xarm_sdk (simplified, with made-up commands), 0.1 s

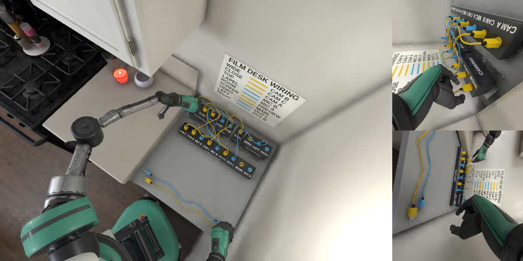R 478 -114 140, 71 -21 -67, 30 96 1, 16, tips 15 25 124, 15 69 125, 7 43 74, -10 40 67, -21 39 60. L 672 473 106, 67 33 -67, -44 90 0, 16, tips 15 -25 124, 15 -69 126, 6 -43 74, -10 -41 65, -21 -40 59. Base. Camera 346 77 1028, 25 27 -93, 86 -51 8
right.set_servo_cartesian([477.7, -113.6, 139.6, 179.5, 47.9, 162.4])
right.set_gripper_position(140)
right.move_thumb(14.9, 25.1, 124.4)
right.move_index(15.3, 69.0, 125.0)
right.move_middle(6.7, 43.0, 74.3)
right.move_ring(-9.8, 39.7, 66.6)
right.move_little(-20.9, 38.8, 59.7)
left.set_servo_cartesian([672.2, 472.9, 106.4, 179.8, 48.2, -154.1])
left.set_gripper_position(143)
left.move_thumb(15.3, -25.1, 124.2)
left.move_index(15.0, -69.4, 125.7)
left.move_middle(6.1, -43.1, 74.2)
left.move_ring(-9.8, -40.5, 65.1)
left.move_little(-21.4, -40.0, 58.6)
base.move(0.0, 0.0, 0.0)

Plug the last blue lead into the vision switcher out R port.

right.set_servo_cartesian([477.2, -113.6, 139.8, 179.4, 47.9, 162.4])
right.set_gripper_position(139)
right.move_thumb(14.8, 24.9, 124.5)
right.move_index(15.2, 68.7, 125.0)
right.move_middle(6.7, 43.0, 74.4)
right.move_ring(-9.9, 39.7, 66.5)
right.move_little(-21.1, 39.2, 59.4)
left.set_servo_cartesian([657.7, 465.9, 118.4, 179.9, 48.2, -154.1])
left.set_gripper_position(141)
left.move_thumb(15.4, -24.5, 124.1)
left.move_index(15.0, -68.8, 125.4)
left.move_middle(6.0, -43.3, 74.5)
left.move_ring(-9.8, -40.6, 65.8)
left.move_little(-21.4, -39.0, 59.5)
base.move(0.1, 0.1, 0.0)
